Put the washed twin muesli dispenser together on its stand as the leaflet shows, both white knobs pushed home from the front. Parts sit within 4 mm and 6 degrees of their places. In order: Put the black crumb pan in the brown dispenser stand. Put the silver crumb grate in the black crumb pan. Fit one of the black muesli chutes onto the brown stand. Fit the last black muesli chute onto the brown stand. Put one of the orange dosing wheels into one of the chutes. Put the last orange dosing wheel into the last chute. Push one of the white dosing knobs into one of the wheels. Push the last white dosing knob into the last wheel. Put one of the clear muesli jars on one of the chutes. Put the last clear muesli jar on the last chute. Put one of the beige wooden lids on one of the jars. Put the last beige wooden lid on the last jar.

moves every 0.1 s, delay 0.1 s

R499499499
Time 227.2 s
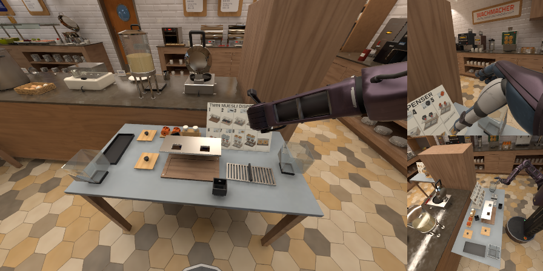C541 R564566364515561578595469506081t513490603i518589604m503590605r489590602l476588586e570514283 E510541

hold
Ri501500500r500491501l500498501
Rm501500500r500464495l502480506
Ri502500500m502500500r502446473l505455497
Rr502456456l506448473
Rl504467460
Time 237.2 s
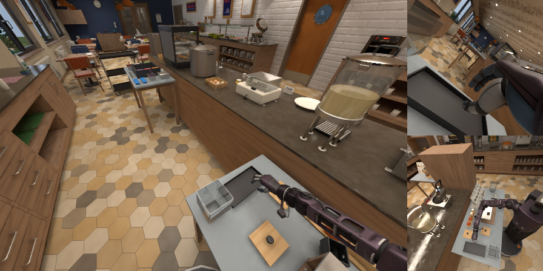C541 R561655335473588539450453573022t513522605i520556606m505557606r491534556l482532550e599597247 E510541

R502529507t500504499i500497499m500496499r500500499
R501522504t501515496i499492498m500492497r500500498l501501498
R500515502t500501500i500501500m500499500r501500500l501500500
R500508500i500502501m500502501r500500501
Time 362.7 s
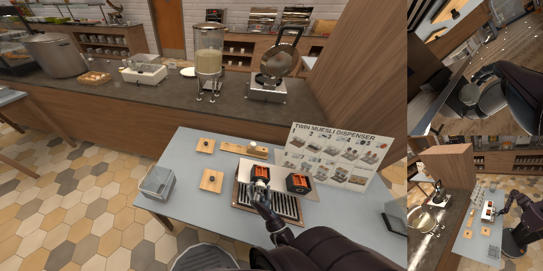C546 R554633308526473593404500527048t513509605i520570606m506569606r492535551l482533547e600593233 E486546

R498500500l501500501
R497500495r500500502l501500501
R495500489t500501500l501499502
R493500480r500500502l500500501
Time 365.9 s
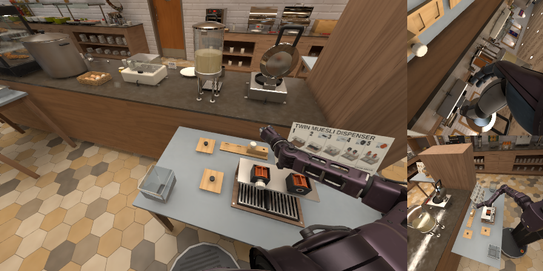C546 R578615366560535572422504563047t513509605i520569606m506569606r492533555l482533550e605575268 E486546

R501515511487505510500
R499516510487504511500
R498516510488504511500
R496517509488504512500
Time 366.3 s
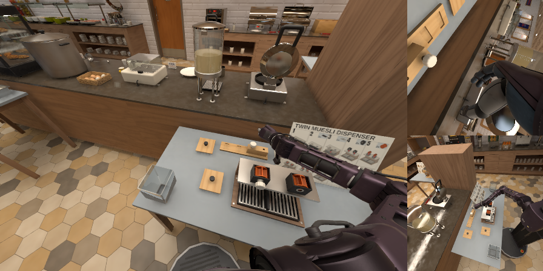C546 R578622370558554561426504567047t513509605i520569606m506569606r492533555l482533550e602577273 E486546

R495517509488504513500
R493517509488505514500
R492517510488505515500
R490517510488505516500
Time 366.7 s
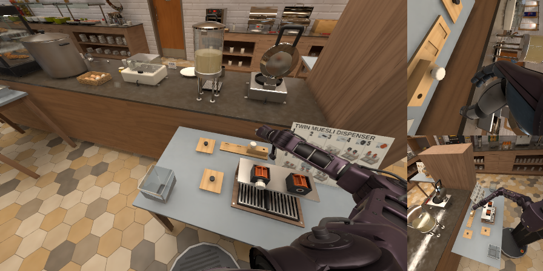C546 R576630373550573547430502571047t513509605i520569606m506569606r492533555l482533550e599581278 E486546

R489517511489506517500
R488517512489507517500
R489516514490508516500
R491515516492509515500
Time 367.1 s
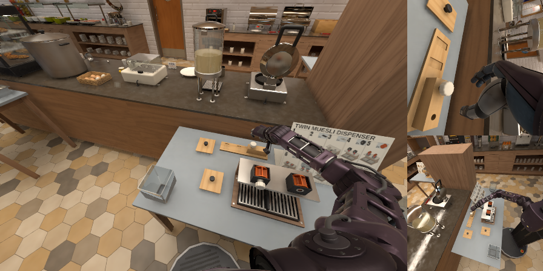C546 R572637378535588531436498577047t513509605i520569606m506569606r492533555l482533550e593584285 E486546

R494516517493509513500
R499517516494509509500
R503518514495510504500
R505516508496508501500
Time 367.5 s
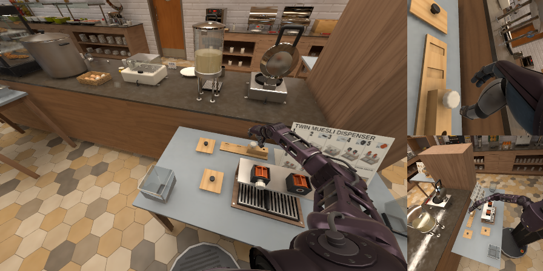C546 R571644384526595520447497585047t513509605i520569606m506569606r492533555l482533550e584589292 E486546

R505514504497506499500
R504508500
R501503499
hold
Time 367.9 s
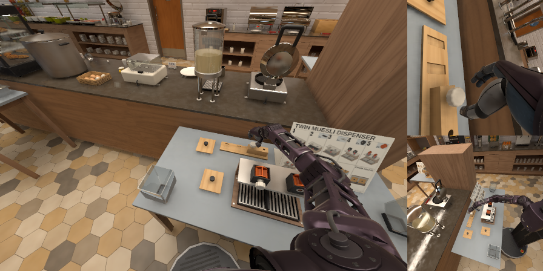C546 R572648385527595515451500587047t513509605i520569606m506569606r492533555l482533550e581590294 E486546

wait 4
R500498498
hold
hold
hold
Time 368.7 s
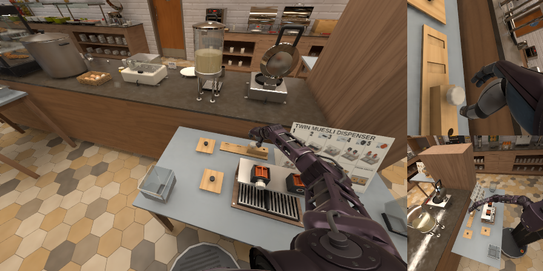C546 R573647384527595516451500587047t513509605i520569606m506569606r492533555l482533550e581590294 E486546

R498507499t500499500i500501500
R498514498
R498519498
R499518498
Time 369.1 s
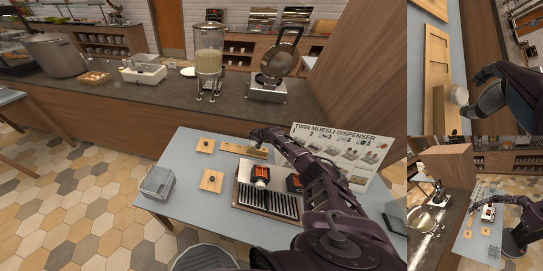C546 R572652384527595516451500587048t513509605i520570606m506569606r492533555l482533550e580592294 E486546

R499515499
R499511499
hold
R499501499
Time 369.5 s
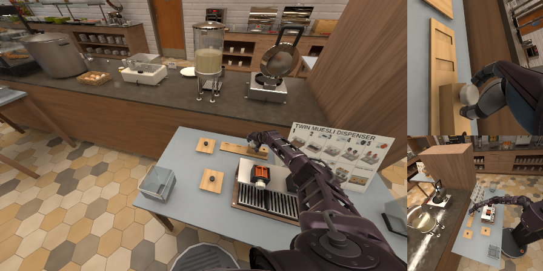C546 R572657384527595516451500587048t513509605i520570606m506569606r492533555l482533550e577594295 E486546

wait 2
Rt500504500i500495500m500495500
hold
Rt500504500i500495500m500495500
Rt500504500i500495500m500494500
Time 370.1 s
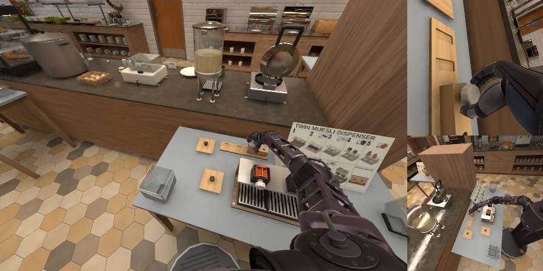C546 R572657384527595516451500587040t513512605i520565606m506565606r492533555l482533550e577594295 E486546

Rt500504500i500494500m500494500
Rt500504500i500494500m500494500
Rt500505500i500494500m500494500
Rt500501499i500498499m500499499
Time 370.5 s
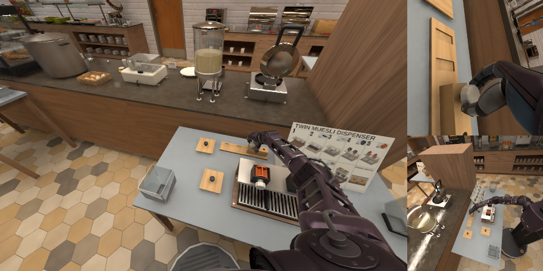C546 R572657384527595516451500587032t513514605i520559606m506559606r492533555l482533550e577594295 E486546

Rt500508499i499497499m500497499r500500499
Rt501514497i499494498m500495497r500500498l500500498
Rt501517496i499492498m499493497r500500497l501500498
hold
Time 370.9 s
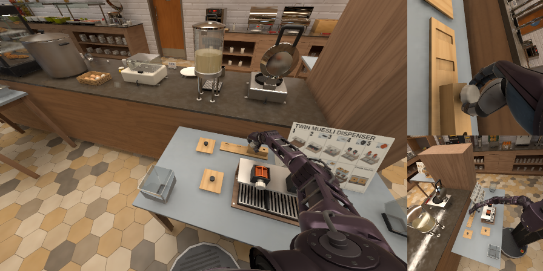C546 R572657384527595516451500587030t513516604i520559605m505559605r492533554l482533548e577594295 E486546

R499497499t501516497m500492498r500500498l501500498
R499493499i499491498m500492498r500500498
R499487499r500500498l500500498
R499479499
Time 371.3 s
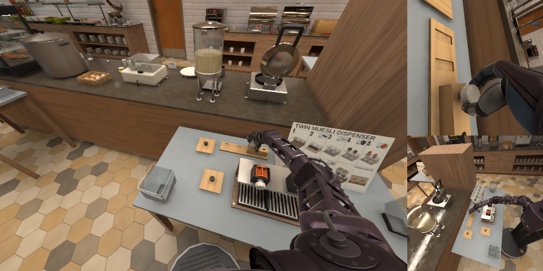C546 R572655384527595516451500587030t513516604i521559605m505558605r492533551l483533546e578593294 E486546

R499474498r500500498l500500498
R500471499
R499473499
R499475499r500501498l500501499
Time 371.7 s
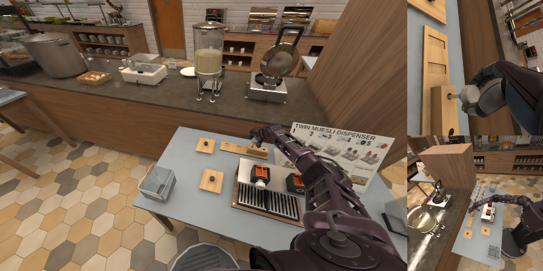C546 R572645384527595516451500587030t513516605i521558605m505558605r492533549l482533545e582589293 E486546

R499482499
R500490499
R499496499
Rr499501499l500501499
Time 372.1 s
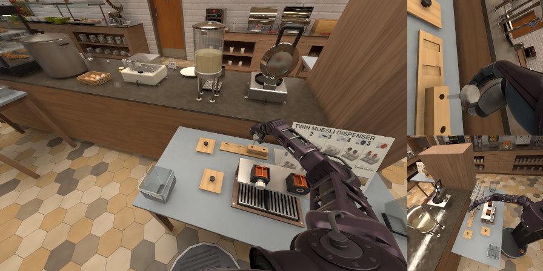C546 R572640384527595516451500587030t513516605i521558605m505558605r492534548l482534544e584587293 E486546

hold
R498498499
R494493496500499499500
R488486493501496497500
R482482489502492493500
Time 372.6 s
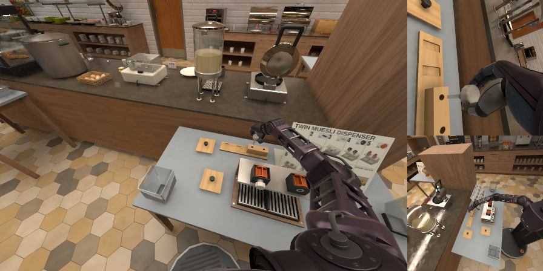C546 R571639383528595516451500587030t513516605i521558605m505558605r491535547l482535543e585587292 E486546

R477482486504489489500
R473482484504486487500
R472483483505485486500
R472483483505485486500
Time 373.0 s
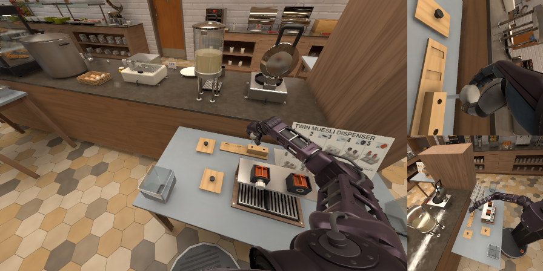C546 R563632379538589526438504578030t513516605i521558605m505558605r491535547l482535543e589585290 E486546

R473484483505485486500
R473483484506484486500
R473484484506484486500
R474485484507485487500
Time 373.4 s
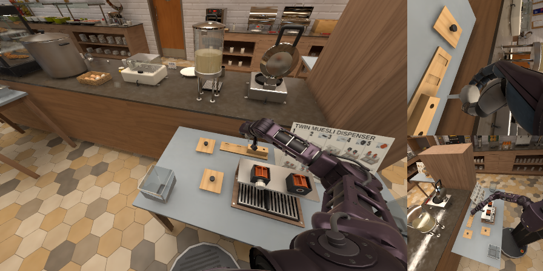C546 R553625373547578541425511565030t513516605i521558605m505558605r491535547l482535543e591584288 E486546

R474485484507485487500
R474485484507484487500
R475485484507485487500
R476485485508485487500
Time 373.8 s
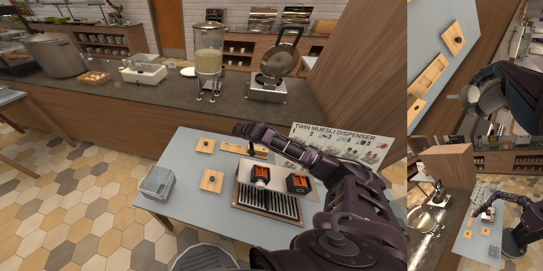C546 R543619368550565558416520550030t513516605i521558605m505558605r491535547l482535543e591583288 E486546

R476486484508485487500
R476487485508485488500
R477487485509484488500
R477487486509484488500
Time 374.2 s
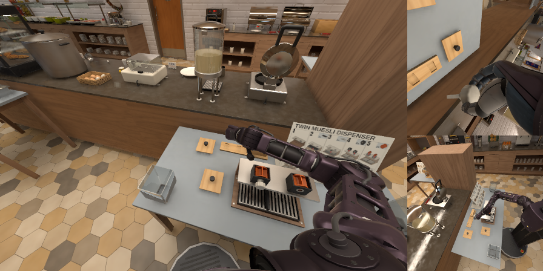C546 R534614363546549574411530535030t513516605i521558605m505558605r491535547l482535543e591583289 E486546

R479488486509485488500e501496502
R480488487509486489500
R482489488509487490500
R485491490508488492500
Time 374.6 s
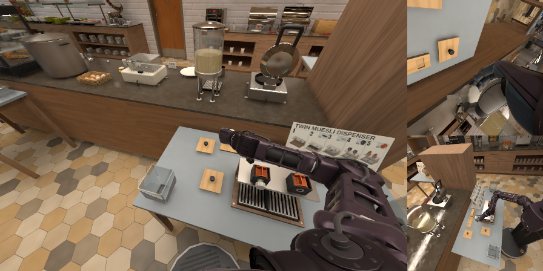C546 R526608358536533587411541521030t513516605i521558605m505558605r491535547l482535543e591582289 E486546

R488493492506490494500
R491494494505493495500
R492495495503495497500
R494497496502497498500
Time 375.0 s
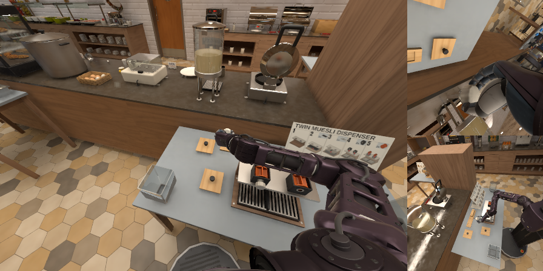C546 R522605356528523593413547514030t513516605i521558605m505558605r491535547l482535543e591582289 E486546

hold
hold
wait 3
R499500500
hold
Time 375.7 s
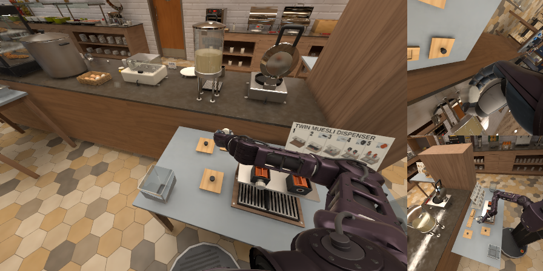C546 R521605355526522594413547513030t513516605i521558605m505558605r491535547l482535543e591582289 E486546

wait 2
B498498498
B491493492
B481486484
B471478475
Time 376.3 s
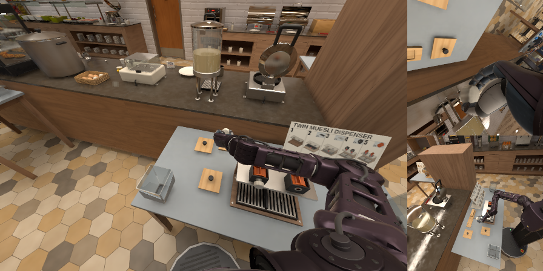C546 R522605355526522594413548513030t513516605i521558605m505558605r491535547l482535543e592582288 E486546

B462472467
B455467461
B449463457
B446461454
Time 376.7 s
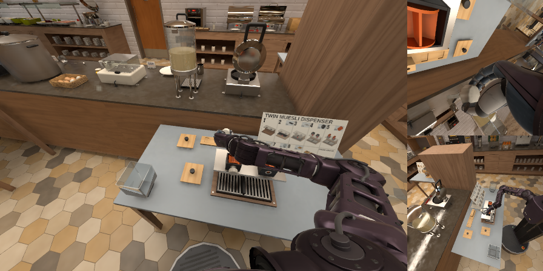C546 R521605355526522594413547513030t513516605i521558605m505558605r491535547l482535543e591582289 E486546

B444460452
B446461453
B448463455
B453467460
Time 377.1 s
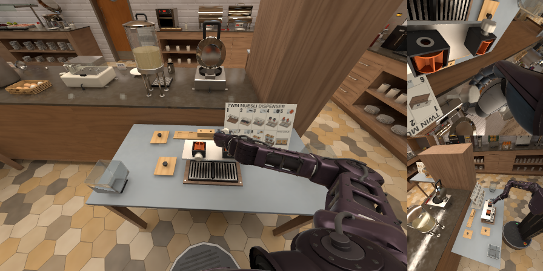C546 R520605355526522594413547513030t513516605i521558605m505558605r491535547l482535543e590582290 E486546

B460471466
B470477473
B479484481
B489492490
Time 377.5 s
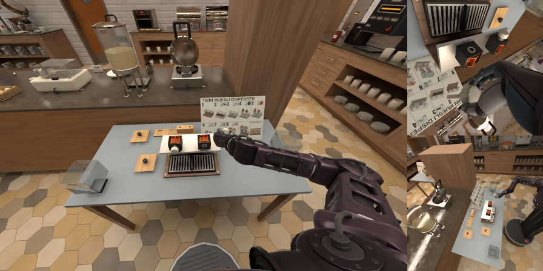C546 R520605355526522594413547513030t513516605i521558605m505558605r491535547l482535543e589582290 E486546

hold
hold
hold
hold
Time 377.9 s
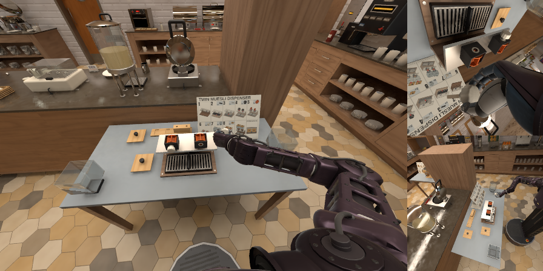C546 R521605355526522594413547513030t513516605i521558605m505558605r491535547l482535543e591582289 E486546

hold
hold
hold
R495504497502498498500
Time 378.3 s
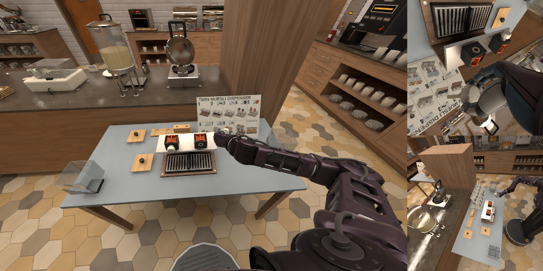C546 R521605355526522594413547513030t513516605i521558605m505558605r491535547l482535543e591582289 E486546

R492510494504495496500
R488516489506491494500
R485520485508488492500
R482523480510486491500
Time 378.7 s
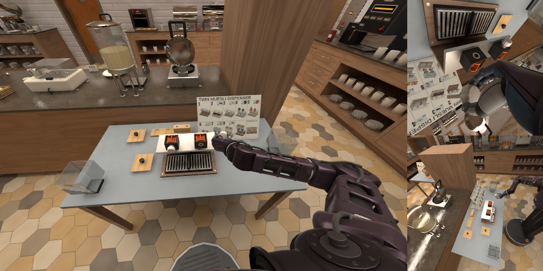C546 R517610352518513598415553508030t513516605i521558605m505558605r491535547l482535543e590586288 E486546

R481525477511485491500
R480525476512485491500
R480525477512485490500
R480523480511486491500
